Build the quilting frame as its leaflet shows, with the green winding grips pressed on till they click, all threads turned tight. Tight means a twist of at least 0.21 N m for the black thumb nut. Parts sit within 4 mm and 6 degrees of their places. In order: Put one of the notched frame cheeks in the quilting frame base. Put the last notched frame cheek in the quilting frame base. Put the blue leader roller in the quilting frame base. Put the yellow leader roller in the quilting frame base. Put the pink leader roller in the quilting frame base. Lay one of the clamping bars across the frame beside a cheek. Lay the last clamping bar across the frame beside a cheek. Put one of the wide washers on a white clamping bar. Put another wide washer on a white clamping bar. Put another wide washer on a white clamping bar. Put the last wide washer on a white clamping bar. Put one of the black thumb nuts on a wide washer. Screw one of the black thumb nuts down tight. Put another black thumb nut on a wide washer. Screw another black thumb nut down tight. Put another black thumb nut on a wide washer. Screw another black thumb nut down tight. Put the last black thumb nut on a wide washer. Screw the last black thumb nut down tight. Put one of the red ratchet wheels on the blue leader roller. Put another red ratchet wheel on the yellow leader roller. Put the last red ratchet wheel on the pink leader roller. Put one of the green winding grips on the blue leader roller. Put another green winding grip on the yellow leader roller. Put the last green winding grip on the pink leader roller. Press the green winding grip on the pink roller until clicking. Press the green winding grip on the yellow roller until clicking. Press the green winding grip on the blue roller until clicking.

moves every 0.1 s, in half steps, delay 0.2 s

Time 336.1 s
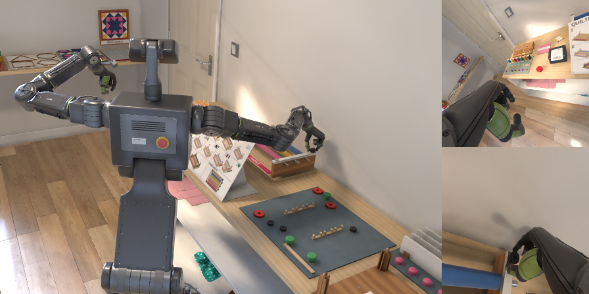C526 R625731734500600500597500523017t516524624i515568625m507545569r490542562l479540556e571683657 L382670726501600500469501405016t517474607i517431608m506456574r490460566l478461560e317658667

Rt490509500i510492500
Rt498509500i502492499
Rt505509499i496491498
Rt507508499i494492498
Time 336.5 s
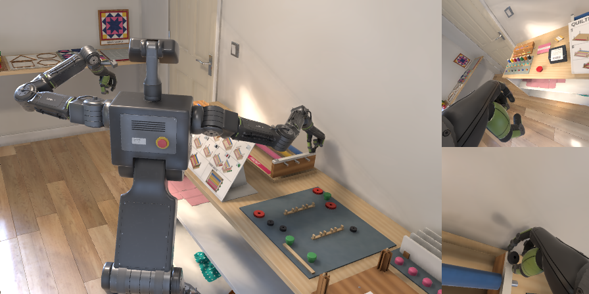C526 R625731734500600500597500523007t498531625i532561626m507545569r490542562l479540556e571683657 L382670726501600500469501405016t517474607i517431608m506456574r490460566l478461560e317658667

Rt508505500i496496499
Rt508504500i496497499
Rt509504500i496497499
Rt510504499i495498498
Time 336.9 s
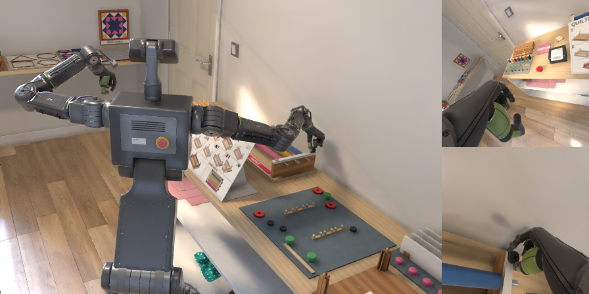C526 R625731734500600500597500523004t500533625i528557625m507545569r490542562l479540556e571683657 L382670726501600500469501405016t517474607i517431608m506456574r490460566l478461560e317658667

Rt511504499i494497498
Rt512505498i493497498
Rt512506498i493496498
Rt510507498i494495498
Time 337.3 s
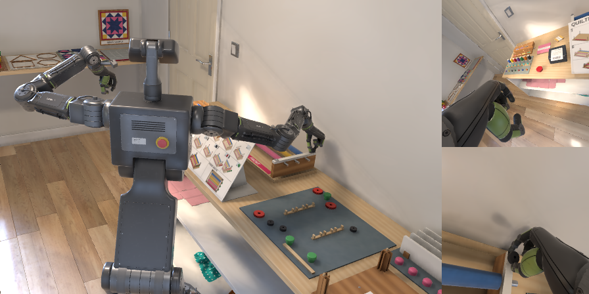C526 R625731734500600500597500523010t506528625i523562625m507545569r490542562l479540556e571683657 L382670726501600500469501405016t517474607i517431608m506456574r490460566l478461560e317658667

hold
Rt503499500i498501500
Rt502496500i499504500
Rt500496500
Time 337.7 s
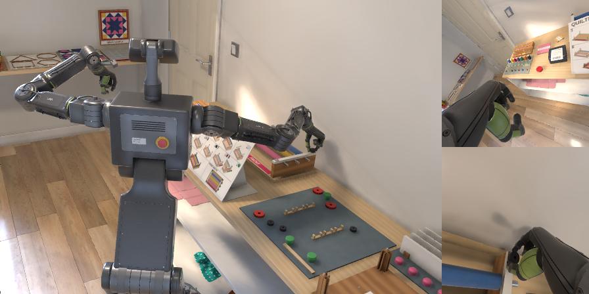C526 R625731734500600500597500523012t515527625i515564625m507545569r490542562l479540556e571683657 L382670726501600500469501405016t517474607i517431608m506456574r490460566l478461560e317658667

Rt494498500i505502500
Rt487502500i512498500
Rt483507500i515494500
Rt487509500i512492500
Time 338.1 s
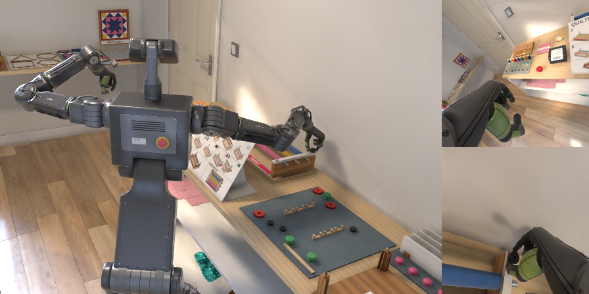C526 R625731734500600500597500523018t513524625i518568625m507545569r490542562l479540556e571683657 L382670726501600500469501405016t517474607i517431608m506456574r490460566l478461560e317658667

Rt495509499i505492499
Rt503509499i498492499
Rt507509499i495492498
Rt508506500i495495499
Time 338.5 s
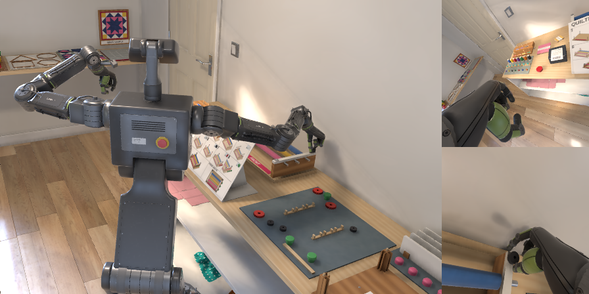C526 R625731734500600500597500523005t498532625i531559625m507545569r490542562l479540556e571683657 L382670726501600500469501405016t517474607i517431608m506456574r490460566l478461560e317658667

hold
Rt508504500i496498499
Rt509504499i495498498
Rt511504499i494498498
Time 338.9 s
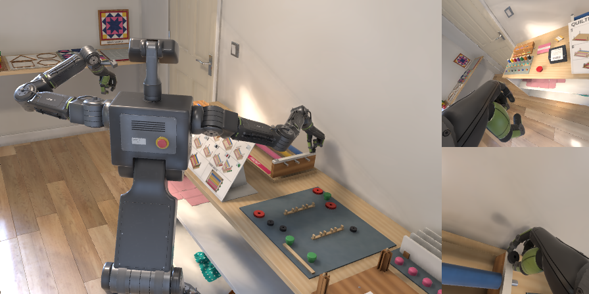C526 R625731734500600500597500523004t500532625i528557625m507545569r490542562l479540556e571683657 L382670726501600500469501405016t517474607i517431608m506456574r490460566l478461560e317658667

Rt511505498i493498498
Rt512506498i493497498
Rt511507498i494496498
Ri496494499
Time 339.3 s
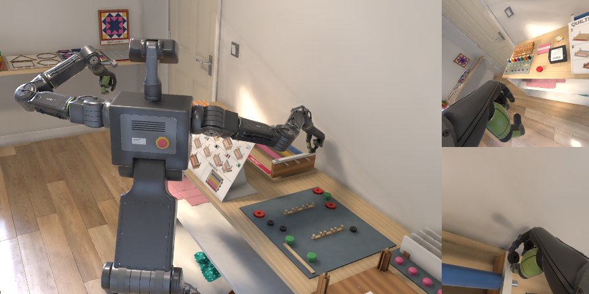C526 R625731734500600500597500523011t507528625i521562625m507545569r490542562l479540556e571683657 L382670726501600500469501405016t517474607i517431608m506456574r490460566l478461560e317658667

Rt505500500i498501500
Rt503498500i498504500
Rt502496500i499505500
Rt497497500i502503500
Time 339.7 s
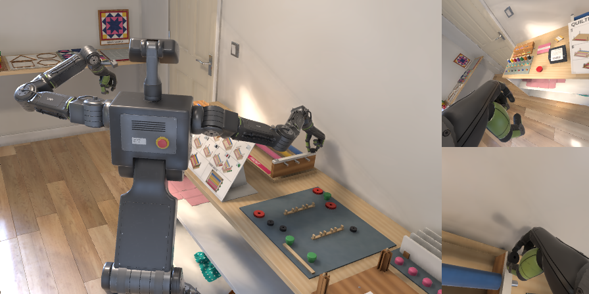C526 R625731734500600500597500523014t514526625i515565625m507545569r490542562l479540556e571683656 L382670726501600500469501405016t517474607i517431608m506456574r490460566l478461560e317658667

R498498498t490500500i509500500
Rt485505500i515495500
Rt485508500i514492500
Rt492509500i508492500
